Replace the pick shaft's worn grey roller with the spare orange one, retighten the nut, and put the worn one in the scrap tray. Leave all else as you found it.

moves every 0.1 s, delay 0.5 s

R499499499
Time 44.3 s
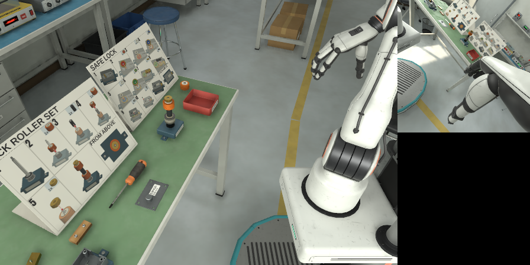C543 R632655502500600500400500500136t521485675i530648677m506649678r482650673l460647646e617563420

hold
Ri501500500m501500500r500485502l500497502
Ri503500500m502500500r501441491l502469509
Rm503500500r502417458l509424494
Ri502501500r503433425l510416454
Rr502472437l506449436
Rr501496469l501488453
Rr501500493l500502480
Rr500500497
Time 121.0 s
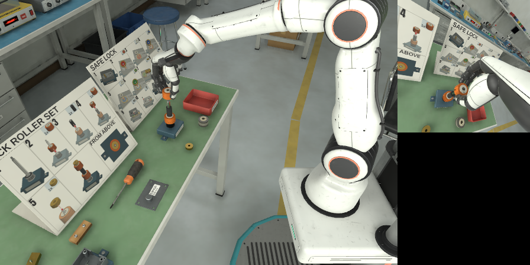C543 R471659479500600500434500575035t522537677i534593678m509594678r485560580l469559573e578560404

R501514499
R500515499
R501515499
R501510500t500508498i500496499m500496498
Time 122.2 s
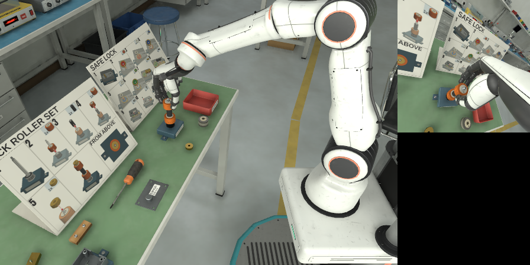C543 R471670479500600500434500575038t522535677i534594678m509595678r485560580l469559573e574561406

Rl502496505
Rr500500503l501498505
R501493498500498500500r500500503l501499506
R501484496500495500500r500500503l500501504
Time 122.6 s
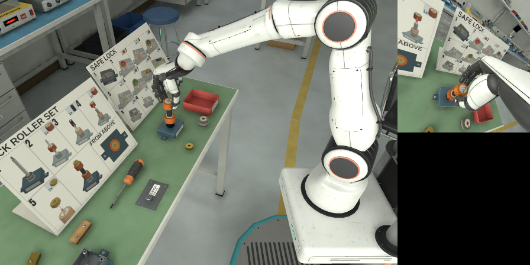C543 R471670479500600500434500575049t522530677i533600678m509602678r486559582l469559574e574561406

R500477490500493500500r500500503l500500502
R500475478500490500500
R504484467500488500500t500506500i500495500m500494500
R512498460500486500500r500500501
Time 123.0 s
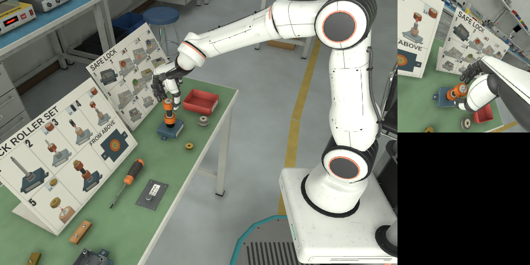C543 R471670479500600500434500575058t522526677i534606678m509606678r486557589l470555580e574561406

R519515461499486500500i500495500m500495500l501500500
R525528467499485500500i500498500
R526534477499486500500t500507499i500496500m500496499r500500498l501500498
R523533486498488500500t500501500i500499500m500499500r500499500l501500500
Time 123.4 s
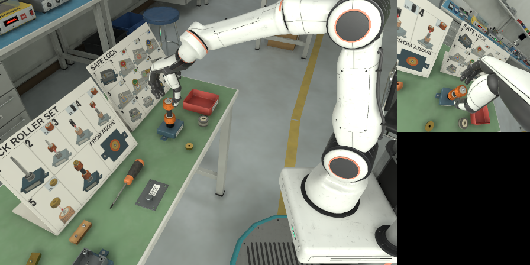C543 R471662474500600500427500568059t522526677i534606678m509606678r486557593l469555584e579560403

R519530492498490500500t499500500r500500501l500500501
R517530494499490500500m500502500r500500501
R514529496499491500500i500501500
R511529498499491500500
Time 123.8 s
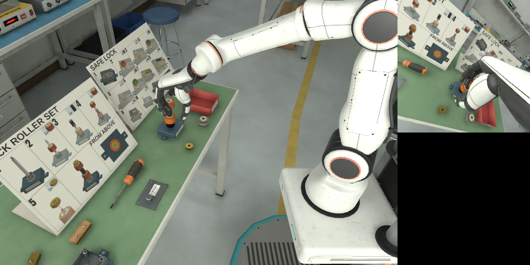C543 R480669457500600502412499548046t522532677i534600678m509600678r486557594l470555584e588557397

R509528499500491500500
R506524500500493500500
R503519499500495500500
R501510500500497500500
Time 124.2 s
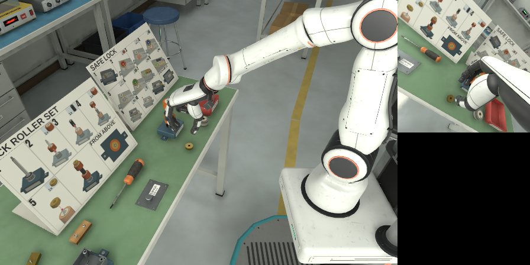C543 R487681454500600501406500535044t521534677i534599678m509599678r486557594l470555585e588557398

hold
hold
R501499499
R501501499
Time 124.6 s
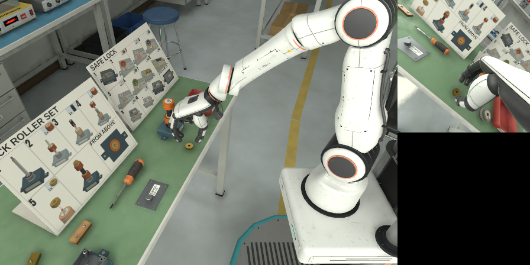C543 R490694453500600500403500523045t521534677i534600678m509600678r486557594l470555585e583559403

R501507499
R500513499t500504500i500496500m500496500
R500514499t500510500i500490500m500491500
R501512499t500512500i500487500m500488500
